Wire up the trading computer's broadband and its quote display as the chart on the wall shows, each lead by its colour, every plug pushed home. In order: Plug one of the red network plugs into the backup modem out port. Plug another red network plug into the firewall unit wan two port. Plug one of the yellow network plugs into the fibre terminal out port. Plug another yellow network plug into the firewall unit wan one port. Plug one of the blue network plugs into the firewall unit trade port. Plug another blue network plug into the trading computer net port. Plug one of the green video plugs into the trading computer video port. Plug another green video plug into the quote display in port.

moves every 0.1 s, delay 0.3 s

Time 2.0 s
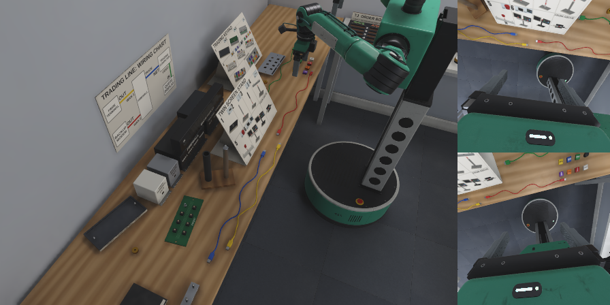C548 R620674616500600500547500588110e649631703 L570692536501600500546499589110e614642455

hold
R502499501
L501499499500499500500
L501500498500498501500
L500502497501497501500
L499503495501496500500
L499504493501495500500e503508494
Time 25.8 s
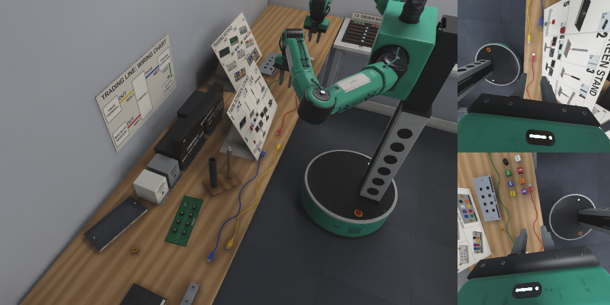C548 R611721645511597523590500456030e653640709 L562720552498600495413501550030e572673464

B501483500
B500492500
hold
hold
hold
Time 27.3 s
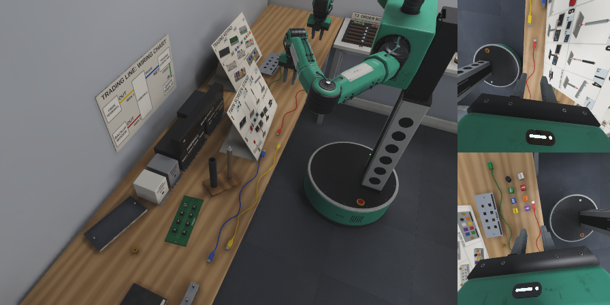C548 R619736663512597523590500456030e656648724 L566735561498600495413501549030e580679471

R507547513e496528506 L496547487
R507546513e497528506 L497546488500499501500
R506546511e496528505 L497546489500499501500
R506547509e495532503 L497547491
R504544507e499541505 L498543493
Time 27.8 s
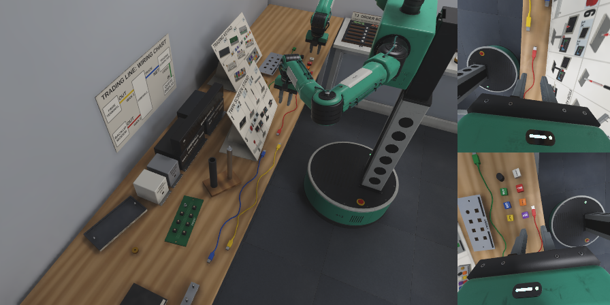C548 R622762670512597523590500456030e654663728 L563761554498600495412500547030e583687467

R503541506e502541506 L499540495
R503530504 L500530497
R502519502 L501519499
R501508500 L501508499
R501502500
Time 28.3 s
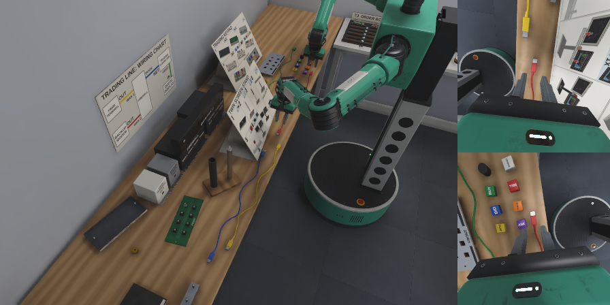C548 R624784673512596523590500456030e653681729 L561784550498600495412500547030e583693469

hold
hold
R502504500499501500496 L501503501500499500500
R502509500e504513503 L501509501
R503515500e506523503 L501514501500499500500e495504506
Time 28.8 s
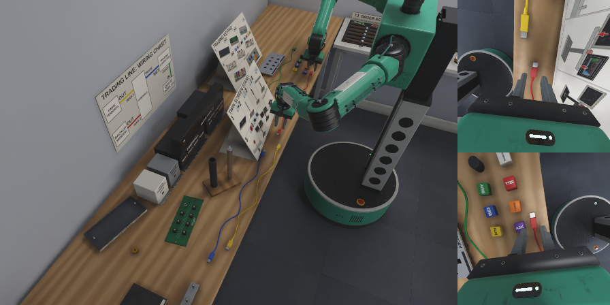C548 R624787673511597523590500456030e653682729 L561786550497600495412500547030e582694469

R502517500e503521501 L501516502500498500500
R502516501 L501515502
R501513500 L502514500
R501509499 L501509500
R501505500500501501500 L501504500
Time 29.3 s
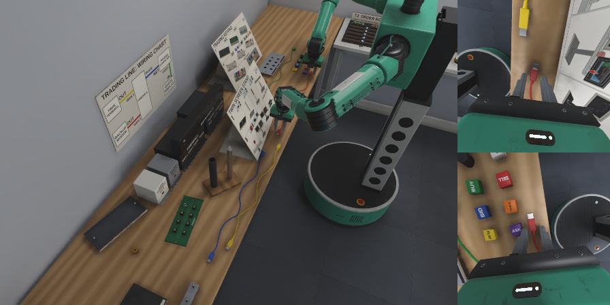C548 R624795674512597523590499456026e654691730 L561795550498600495411500545030e581697472

L501501501
R501502501
hold
hold
hold
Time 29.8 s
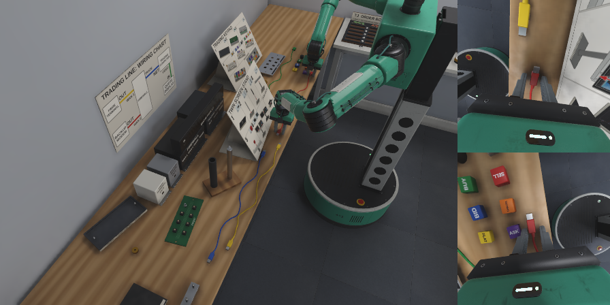C548 R624797673511597523589500455026e654693730 L561797550498600495411500545030e580698472

L500499500
hold
L500499500
hold
hold
L501500501
L501502501
hold
hold
R501502501500500500474 L501502500500500500470
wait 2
R501502501
R501499501 L501500501
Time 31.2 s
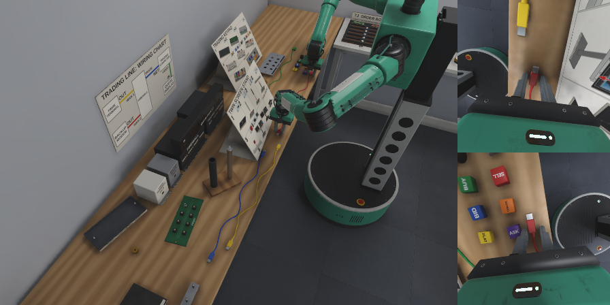C548 R624797673511597523589500455014e654693730 L561797550498600495411500545014e580698472

R501495500 L501495501
R500485499 L501486502
R500473499500499500500 L502474502500501500500
R501462498500498500500 L503463502500502500500
R501454498500498500500 L502455502500502500500e504483492
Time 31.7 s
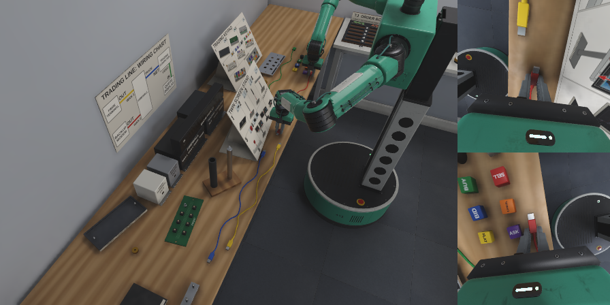C548 R624794673511597523589500455014e655691730 L561795551498600495411500545014e581697472

R500450498500497500500 L502450502500502500500e504482493
R500447499500497500500 L502447502500503500500e505482492
R500446499501496500500 L502447502500503500500
R500446498501496499500e507466500 L502447502499503500500
R500447498500497499500e509467500 L502447503499503500500
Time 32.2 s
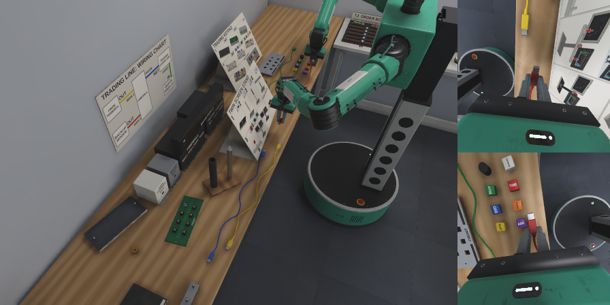C548 R624773672510597523591500459014e659676733 L562773552497600496412500548014e584689467

R500447499500497500500e511468499 L501447502500504500500
R500446499500496500500 L501446503500504500500
R501446498500496500500 L502447502499503500500
R500445498500497499500 L502447503499503500500
R500446499501497499500 L502447503500503500500e497484504
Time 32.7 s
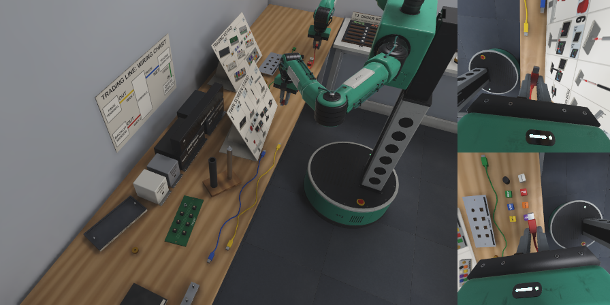C548 R623741671508597524594500466014e665659733 L562742553497600496416499554014e586681464

R499448499501496500500 L501448502500503499500e496483506
R499450497500496500500 L501448502500503499500e495484507
R498457495500493500500 L502454503500506500500e494486509
R496469492500490500500 L502465503499509501500e494488509
R494480488500486500500 L501477504499512500500e495491506
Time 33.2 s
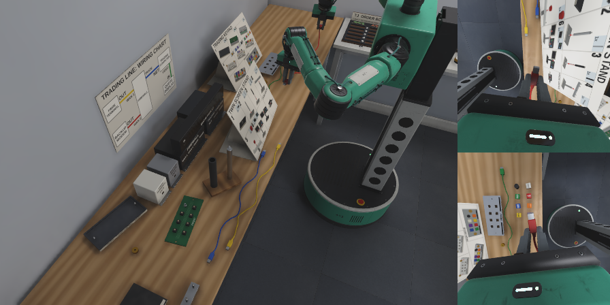C548 R622714670507597525596500472014e671645731 L563716554497600496419500558014e585673466

R492491485500484500500 L501488504500515500500
R490495484500482500500 L501494504500517500500
R490496483500481500500 L502496504500518500500
R491497483500481501500e486497489 L502496504500518500500
R491497483500482501500 L502496504500519500500
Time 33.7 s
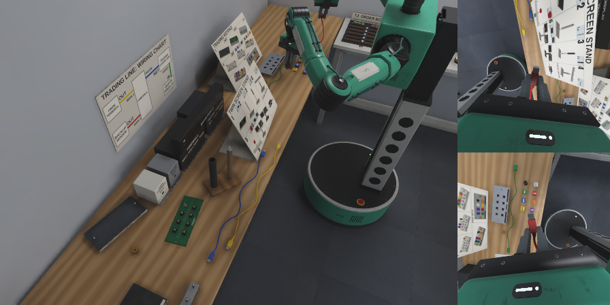C548 R618702663500597525600500499014e667640727 L563702556496600496435500576014e583669469

R492496483500482500500 L502496504501518500500
R491496483500481500500 L502496504501518501500
R491496483500481500500 L501496504500518501500
R491496483500482500500 L502495505500518500500
R491496483499482501500 L502495505500518500500
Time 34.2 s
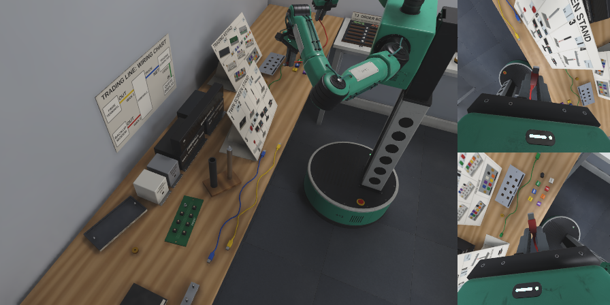C548 R613700655492597525595500530014e660639722 L563700558496600498462500592014e582669470

R491496483499481501500 L502496504500518500500
R492496483500481500500e490500492 L502496504500518500500e498497503
R492496483500482500500 L502496504500518501500
R491496482500482501500 L502496504500519501500
R491496482500481501500 L502496504500519500500
